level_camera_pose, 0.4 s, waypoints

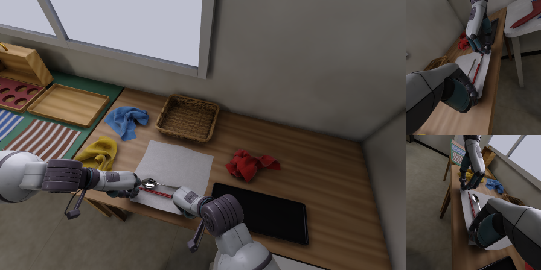R -11 743 193, 0 100 0, -69 0 72, 0, tips 22 51 151, 29 68 154, 6 64 152. L -224 743 246, 0 100 1, -91 0 -41, 0, tips 21 -52 151, 29 -69 154, 6 -64 152. Base. Camera 777, 6 81 58, 100 -7 0
R497686298500600500431500572000t500500500i500500500m500500500 L444686312500600501409500459000t500500500i500500500m500500500 B500500500

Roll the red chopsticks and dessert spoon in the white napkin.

R497682299500600499431501572000t502517493i500486495m499498499 L444682312500600501409500459000t502483493i500514494m500504499
